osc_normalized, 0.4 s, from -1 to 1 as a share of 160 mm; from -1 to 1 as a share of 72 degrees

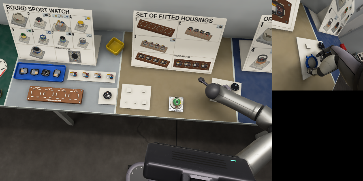R 475 -302 25, 0 0 -100, 38 -92 0, 30, tips 13 10 105, 12 69 106, 5 36 62, -8 33 56. Base. Camera 65 110 1165, 36 0 -93, -3 -100 -1

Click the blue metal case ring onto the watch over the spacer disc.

[0.000, 0.000, 0.000, 0.000, 0.000, 0.000, 0.54, 0.000, 0.037, -0.005, 0.000, -0.044, -0.006, 0.000, 0.000, 0.000, 0.000, 0.000, 0.000, 0.000, 0.000, 0.000]
